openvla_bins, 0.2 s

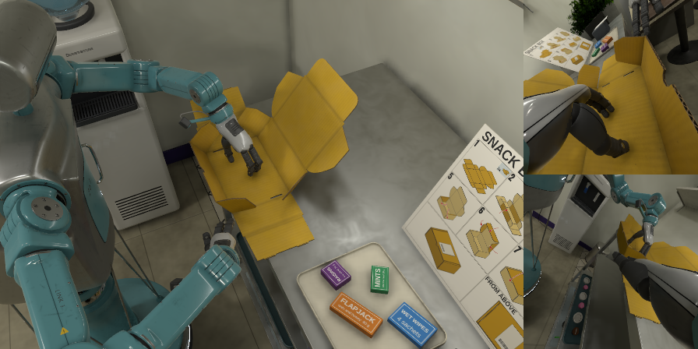R -78 205 1087, 10 60 79, -2 -79 61, 30, tips 55 104 74, 27 143 97, 4 154 102. L -53 -25 1290, 9 68 73, -75 -43 49, 58, tips 14 -8 124, 21 -82 125, 4 -80 125. Base. Camera 1788, -8 -68 -73

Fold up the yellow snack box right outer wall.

113 143 138 148 139 142 79 128 128 128 128 128 128 128 128 128 128 128 128 128 128 128 114 128 128 128 128 128 128 128 128 128 128 128 128
